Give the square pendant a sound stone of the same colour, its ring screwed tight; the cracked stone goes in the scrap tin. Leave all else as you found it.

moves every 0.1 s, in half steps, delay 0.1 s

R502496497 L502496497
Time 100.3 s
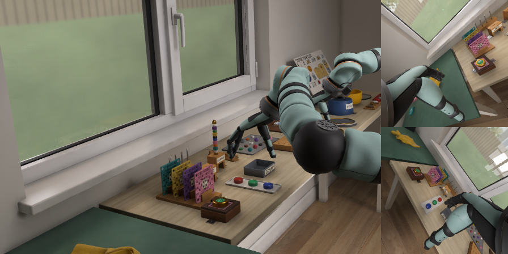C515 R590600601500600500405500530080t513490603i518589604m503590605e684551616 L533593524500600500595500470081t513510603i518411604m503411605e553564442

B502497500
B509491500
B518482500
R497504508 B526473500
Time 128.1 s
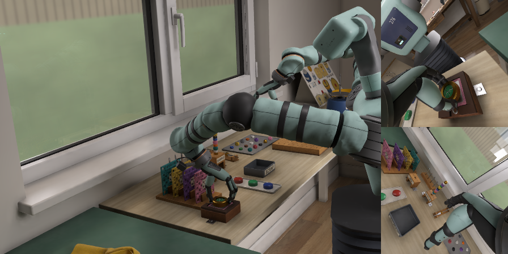C515 R562601659500600500405500530080t513490603i518589604m503590605e656551674 L514642568500600499401500510039t512488604i517436605m503437605e528566522

L501498496503392499500
L501496496503390499500
L501496498501390498500
L501498498501390498500t504483498i500510499
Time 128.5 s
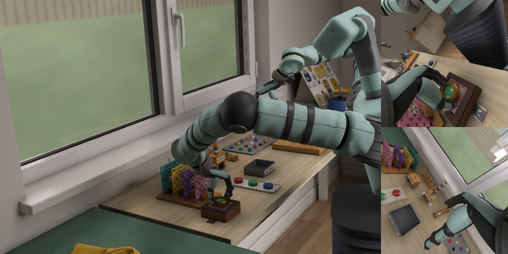C515 R562601659500600500405500530080t513490603i518589604m503590605e656551674 L514642568500600499425499433039t512488604i517436605m504437605e526561503

L502498497502392501500
L504498498502392501500
L506498499500392500500
L506498499500392500500
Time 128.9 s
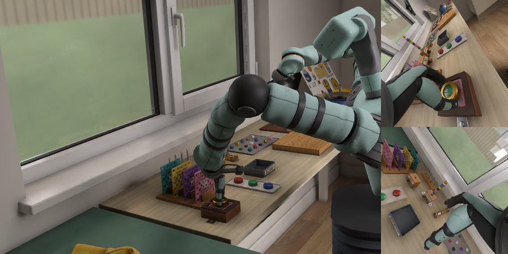C515 R562600659500600500405500530080t513490603i518589604m503590605e656551674 L514642568500600500498500400039t512488605i518436605m504437605e530550494

L503496499502390501500e546434595
L501496498502390501500t505482497m500507499e543456596
L502496497499392502500e536476586
L502498497499392502500e523496569
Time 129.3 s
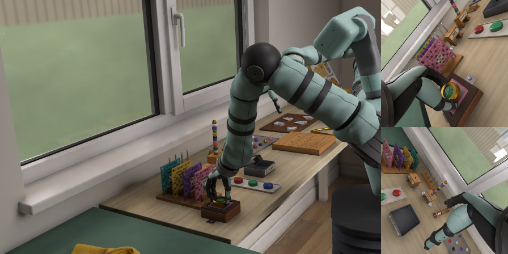C515 R562601659500600500405500530080t513490603i518589604m503590605e656551674 L513642569501600501565500424039t512489605i518437605m503438605e539536512

L502498497497390501500e509514557
L502498497497390501500e497528547
L505498496497392501500e492536543
L505498496498392499500
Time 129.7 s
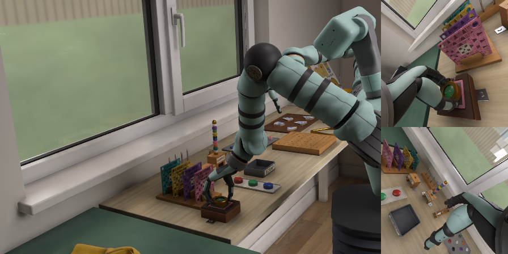C515 R562601659500600500405500530080t513490603i518589604m503590605e656551674 L513642568500600501600500507039t514489605i518436605m503438606e542538524

L504496498498392499500e521522568
L504492498497406501500
L504490498499422502500t501482497
L503490499500452500500
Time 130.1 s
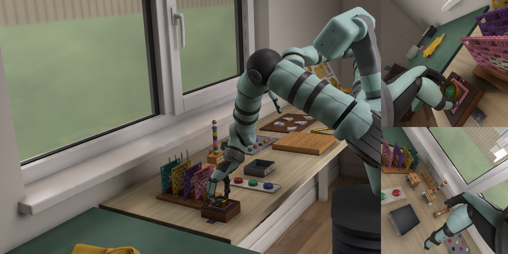C515 R562601659500600500405500530080t513490603i518589604m503590605e656551674 L514641568500600500568500573039t515489605i518436605m503438606e545542536

L501494498500482500500
hold
Lt499482497
hold
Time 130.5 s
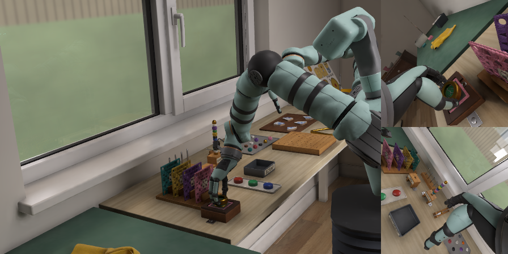C515 R562601659500600500405500530080t513490603i518589604m503590605e656551674 L514641568500600500556500583039t515489605i518436605m503438606e546544539

hold
R494502481500498500500t500504501i500496501m500496500 L502488497
R483510461500494500500t500510501i500490501m500490500 L501476496
R467522436500490500500t500511501i500487501m500488500 L497462486500506500500
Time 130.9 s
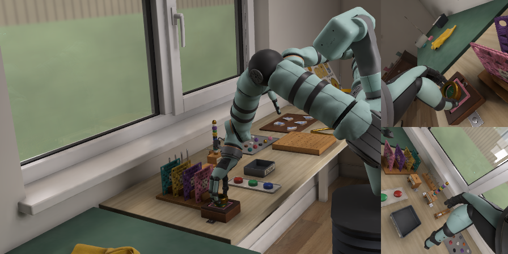C515 R561601657500600500404500529080t513492604i518586605m503587605e654552676 L514639568500600500556500583039t514488605i518436605m503438606e546543538

R454532412500488500500t500512500i500488500m500488500e367632559 L492454473500516500500
R445534396500486500500t500511500i500489500m500488500 L481462440500536500500
R443534385502484501500t500505500i500500499m500496500 L472476407498554499500
R444536381502484501500t500512500i500493500m500496500 L468486385498568499500e454490339
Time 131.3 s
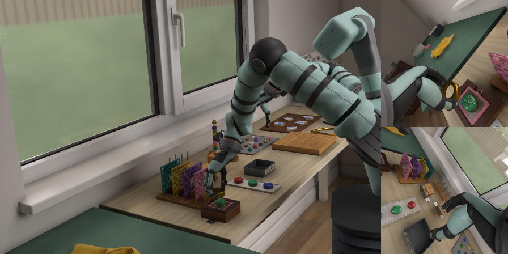C515 R552608641501600499402501521055t513505605i518572606m503574605e629575685 L511632561500600500568500573039t514488605i518436605m503438606e546535529

R443536382500482500500t500502500i500498500 L466492377500576500500e442534282
R442536384499482502500t500503500i500495500m500495500e381520451 L467496380503574499500e463574255
R444538388499484502500t501514498i500490499m500494499e393502443 L465496388502568501500e503594268
R444536391499484502500t500501500i500499500m500498500e400498433 L473492413499552504500e528574334
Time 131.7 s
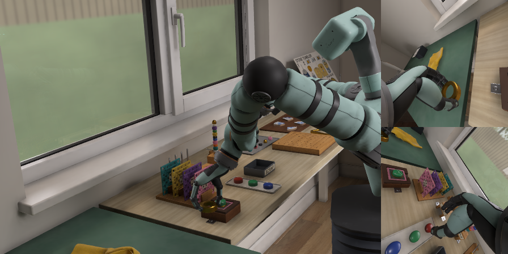C515 R537618612501600500400500507043t513512605i518567605m503568605e599584678 L503631533502600501598498521039t514488605i518436605m503438606e537540484

R446536392499484502500e408496426 L484492443498532503500e530546404
R447538395499484502500m500501500e415500419 L494494474499516502500
R444540395497484501500e424502416
R444538398497484501500e436510414 L500496500
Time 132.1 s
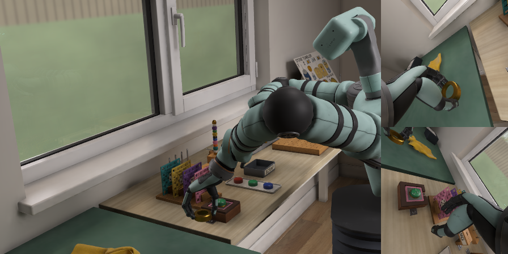C515 R525626588501600501400501495041t513513605i518567605m503567605e578583661 L500630522500600500600500499039t514488605i518436605m503438606e543552458

R450534404497486501500e448506417
R463522428496488502500e464504436
R478512455498492503500e480512459
R489506480
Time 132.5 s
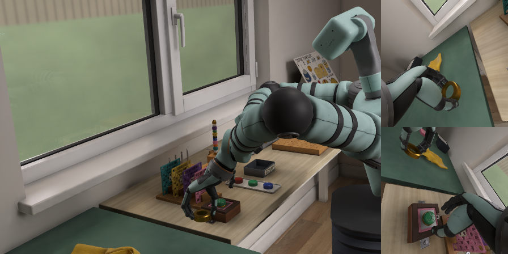C515 R515633569501600501401501485042t513512605i518567605m503567605e566582643 L499630522500600500600500499039t514488605i518436605m503438606e543552458

R498500496497500501500 L502496504t499482497
hold
hold
hold
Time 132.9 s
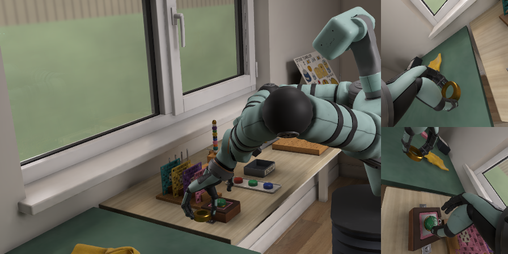C515 R514634568500600500401500485042t513512605i518567605m503567605e564584641 L499630522500600500600500499039t513488605i518436605m503438606e543551458

hold
R503496502 L503496502
R505494503
hold
L503496502
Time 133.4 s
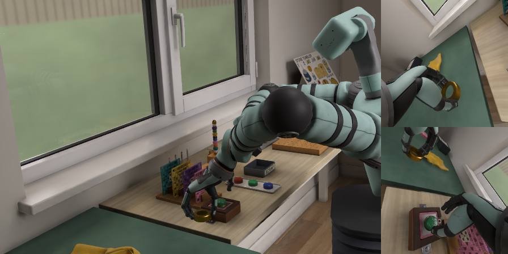C515 R514634568500600500401500485042t513512605i518567605m503567605e565583641 L499630523500600500600500499039t512488605i518436605m503438606e543551458

hold
hold
R501514503
R501532503t500504500i500497500m500498500
R503536502t500506500i500495500m500496500 Lt502482497
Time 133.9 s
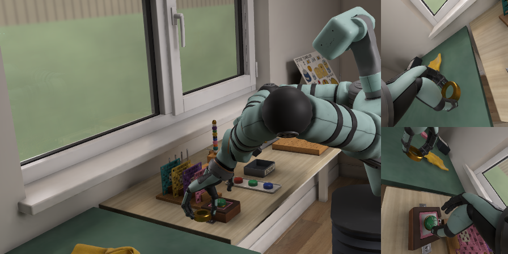C515 R514635568500600500401500485042t513512605i518567605m503567605e565584641 L500630523500600500600500499039t512488605i518436605m503438606e543551458

R503530502t500506500i500495500m500496500
R502520501t500505500i500495500m500496501
R502510501t500505500i500495500m500496501
R503504499t500505500i500495500m500495500
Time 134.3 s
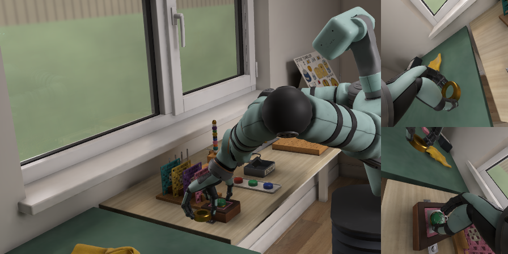C515 R514642568500600500401500485032t513518605i518562605m504563605e565588641 L500630523500600500600500499039t513488605i518436605m503438606e543551458

Rt500500499i500499500m500494500
R503498502m500494500
Rt500503499i500497499m500499499
Rt501508499i500495499
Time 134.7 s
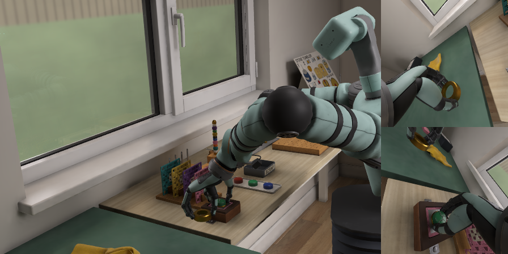C515 R514643568500600500401500485027t512519605i518560606m504558606e565589641 L500630523500600500600500499039t513488605i518436605m503438606e543551459

Rt501513498i500493499m500498499
R502494501t501514497i500492498m500497499
R502484501t501512497m500496499
R503472502i499491498
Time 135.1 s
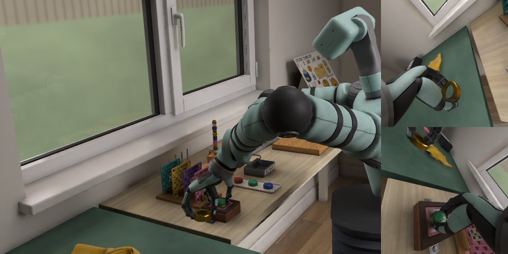C515 R514643568500600500401500485025t513521604i518559606m503558605e565589641 L500630523500600500600500499039t513488605i518436605m503438606e543551458

R508454506
R517442514502498501500
R537450535502496504500
R556468556502496504500e536486564
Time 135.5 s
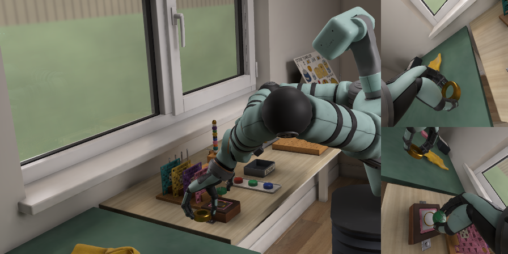C515 R516633571499600501401499484024t513521604i518559606m503558605e566583643 L500630523500600500600500499039t513488605i518436605m503438606e543551458

R572484575502494504500
R583496587504494505500
R590500592504494505500
R590502592504494505500
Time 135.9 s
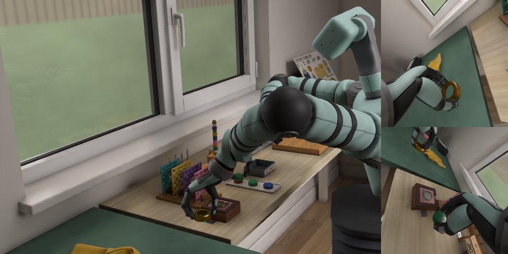C515 R532631587494600502402495479024t513521604i518559606m503558605e577579660 L500630523500600500600500499039t513488605i518436605m503438606e543551459

R580502595505494506500
R564500598505494506500e621498574
R543500586503494502500e618538562
R525502573503496502500e599568540
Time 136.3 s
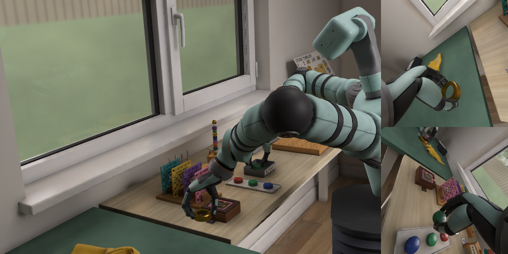C515 R547631608489599505404491475024t513521604i518559606m503558605e601578678 L500630523500600500600500499039t513488605i518436605m503438606e543552458

R517502570503496502500e589540526
R516502579505496503500e598488524
R518500600505494506500
R519498613505494506500
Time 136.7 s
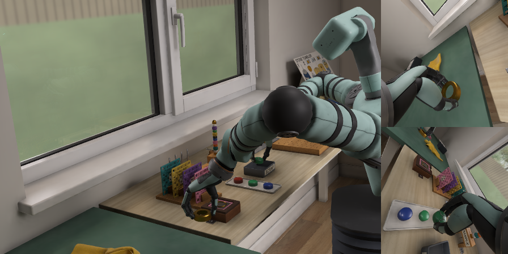C515 R550632625486599507405489471024t513521604i518559606m503558605e623584686 L500630523500600500600500499039t513488605i518436605m503438606e543552459

R519498613504494505500
R516500596504496505500
R511498568504498505500
R505496538
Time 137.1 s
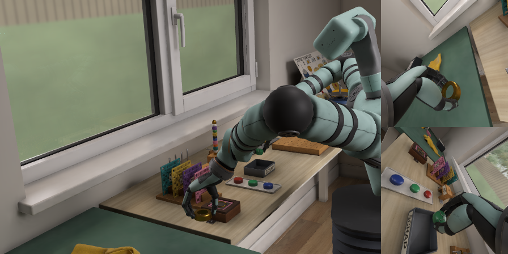C515 R554632648482598509407486467024t513521604i518559606m503558605e644568684 L500630523500600500600500499039t513488605i518436605m503438606e543552459

R503498514
Rt500511498
hold
hold
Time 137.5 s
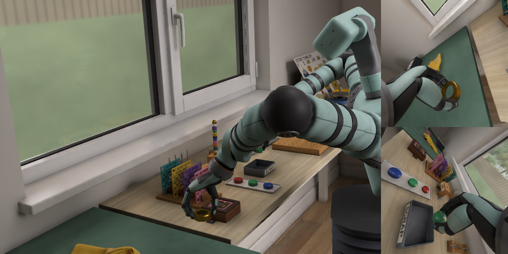C515 R554632652482598509407486466025t512521604i518559606m503557605e647565682 L500630523500600500600500499039t513488605i518436605m503438606e543552459

hold
hold
R502498497
R502498494
hold
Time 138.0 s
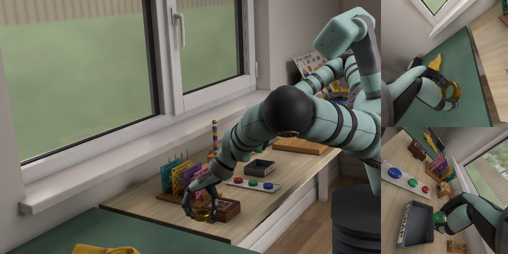C515 R554632651482598510407486466025t512521605i518559606m503557605e647565683 L500630523500600500600500499039t513488605i518436605m503438606e543552459

hold
R504512498
R505530496
R505548496
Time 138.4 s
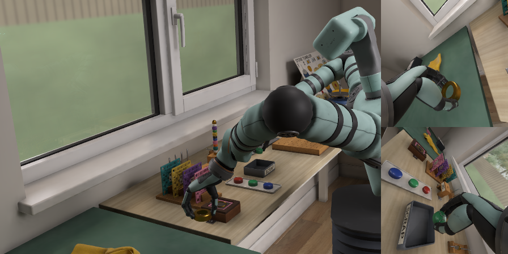C515 R554634651482598510407486466025t512521605i518559606m503557605e646566683 L500630523500600500600500499039t513488605i518436605m503438606e543552459

R503558495
R502552497
R504540498t501509498i500493498m500498499
R504526498t500503500i500498500m500499500
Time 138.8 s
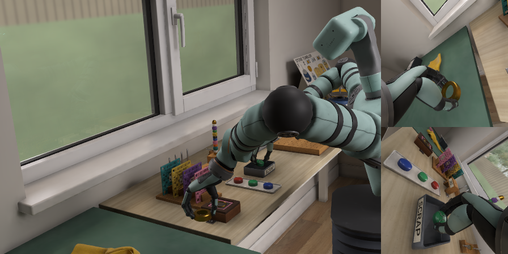C515 R555646650482598509407486466025t512521605i518559606m503557605e643573685 L500630523500600500600500499039t513488605i518436605m503438606e543552459

R503514499t500499500i500501500m500501500
Rt500499500i500501500m500501500
Rt500498500i500502500m500502500
Rt500497500i500502500m500502500
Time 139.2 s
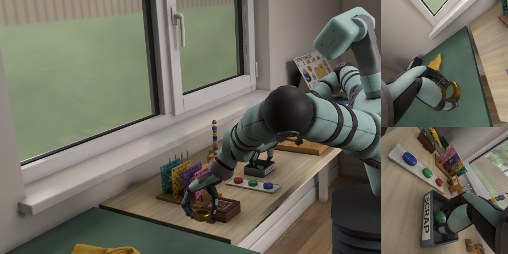C515 R555650650482598509407486466027t511520605i518560606m503559605e642577686 L500630523500600500600500499039t513488605i518436605m503438606e543551459

Rt501494500i500505500m500505500
Rt501493500i500504500
Ri500502500
Rt502495500
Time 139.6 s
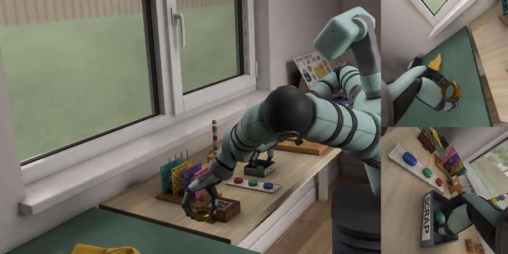C515 R555650650482598510407486466035t512517604i518565606m503563606e642577686 L500630523500600500600500499039t513488605i518436605m503438606e543552459

Rt502496500
Rt502496500
Ri500499500
hold
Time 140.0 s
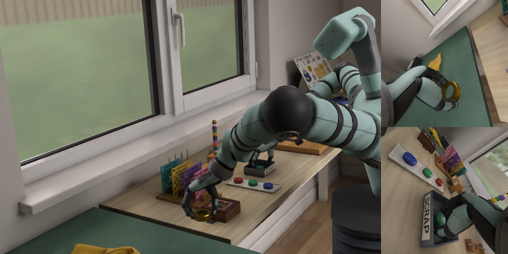C515 R555650650482598510407486466038t512514604i518565606m503564606e642576686 L500630523500600500600500499039t513488605i518436605m503438606e543552459

hold
R501486498t501499501
R501470498
R501448498t500502500
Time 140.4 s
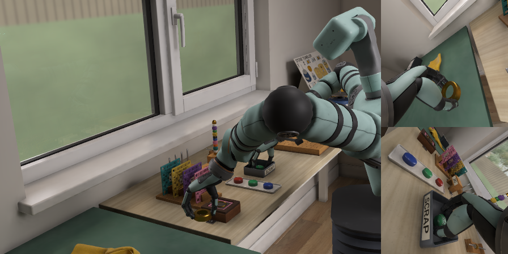C515 R555649650482598510407486466040t513512604i518564606m503564606e643576685 L500630523500600500600500499039t513488605i518436605m503438606e543552459

R502432494t499500500i500503500m500502500
R495432479497502498500
R486442456495506494500
R474468428494510488500
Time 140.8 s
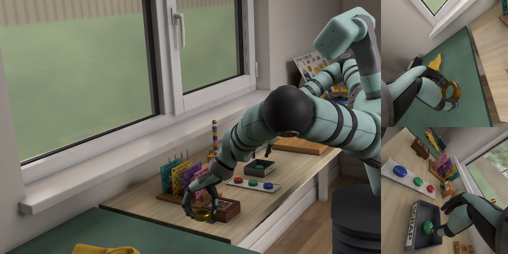C515 R554636648482598509407486467041t513512605i518566606m503566606e644569684 L500630523500600500600500499039t513488605i518436605m503438606e543551459

R466494406491514484500e399582515
R463516399489516485500e377588502 Le497502501
R467526404490514486500 L501496498501500498500
R475526427494510488500
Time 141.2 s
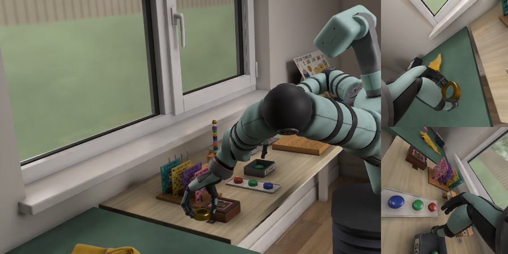C515 R547634630494600503403494477042t513512605i518567606m503566606e625583686 L500630523499600500600501499039t513488605i518436605m503438606e543551459

R484514453496508492500
R496506478 L506496499
hold
hold
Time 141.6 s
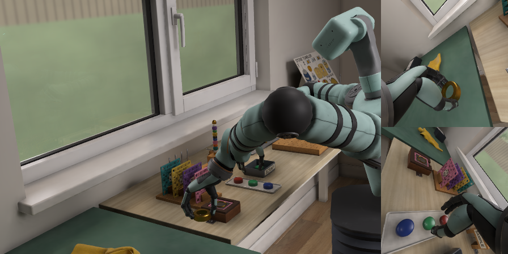C515 R543639618501600500401501483042t513512605i518567606m503566606e611592682 L499630523500600500600500499039t513488605i518436605m503438606e543552458

hold
hold
hold
R502498501
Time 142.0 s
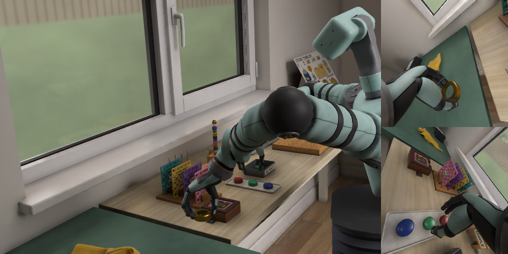C515 R544639618500600500401500483042t513512605i518567606m503566606e611592682 L500630523500600500600500499039t513488605i518436605m503438606e543552458

hold
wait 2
R502518501
R503540502t500503500i500497500m500497500
R504544501t500505500i500494500m500494500
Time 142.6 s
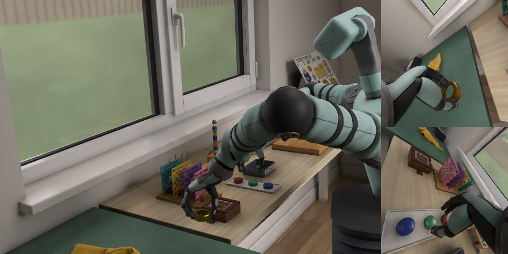C515 R544642619500600500401500483042t513512605i518567606m503566606e611593682 L500630523500600500600500499039t513488605i518436605m503438606e543552458

R503536499t500506500i500494500
R501524498t500505500i500493500m500494500
R501514498t500505500i500493500m500494500
Rt500505500i500493500m500494500
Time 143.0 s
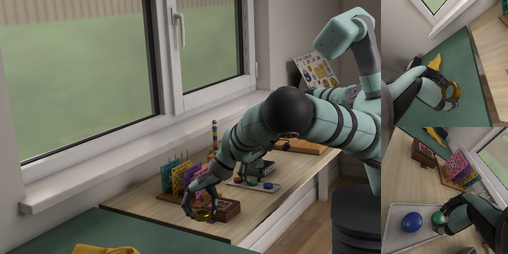C515 R544650619500600500401500483028t513518605i518559606m503559606e612598682 L500630523500600500600500499039t513488605i518436605m503438606e543552458

Rt500500499i500498499m500494499
hold
Rt500507498i499494498m500499499
Rt501513498i499492499
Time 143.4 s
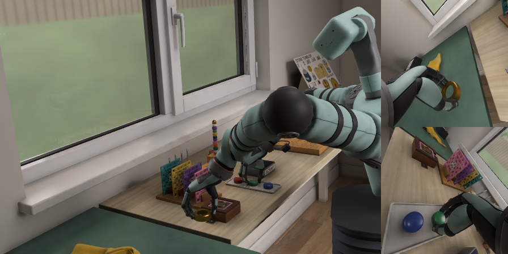C515 R544650619500600500401500483026t513517604i518557605m503554605e612598682 L500630523500600500600500499039t513488605i518436605m503438606e543552458

Rm501499499
hold
R502486501i500492498m500497499
R503472499i500491498
R501452496
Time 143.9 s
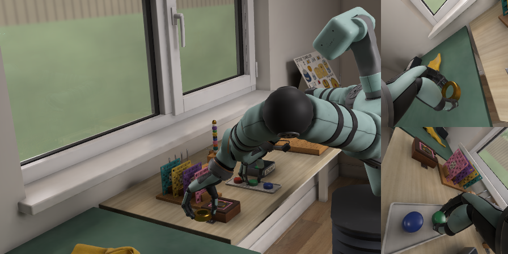C515 R544649619500600500401500483025t512519605i518557606m503555605e612597682 L500630523500600500600500499039t513488605i518436605m503438606e543552458

R499436487
R501442464t501511498
R497458437
R493476408t501512497i499491497
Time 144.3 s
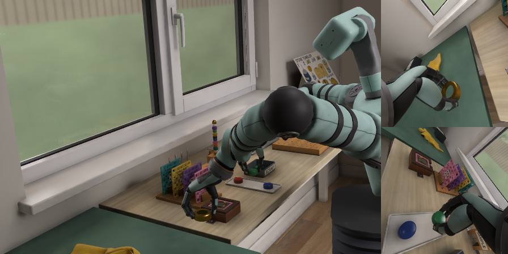C515 R543639617500600500401500483024t512519605i518557606m503555605e608592681 L500630523500600500600500499039t513488605i518436605m503438606e543552458

R490488388t501513497i499490497m501497499
R481494387500502500500
R466496394e398480415
R442498408e414460416
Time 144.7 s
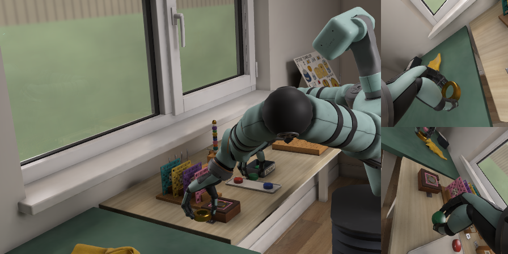C515 R540635593501600500401501484024t512519605i518557606m503555605e586594668 L499630523500600500600500499039t513488605i518436605m503438606e543552458

R420498422e431466420
R411498436e446486424
R414498445e457488432
R433496460e472490446
